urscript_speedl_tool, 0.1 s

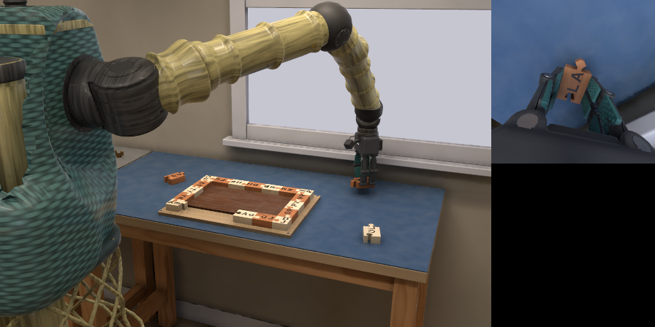R 384 624 1659, 0 100 0, -18 0 98, 43. Base. Camera 678, 0 33 95, 100 1 0

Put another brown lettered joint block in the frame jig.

speedl(in_tool([0.166, -0.038, -0.062, -0.01, -0.01, -0.92]), a=5)
rq_move(179)
set_base([0.000, 0.000, 0.00])
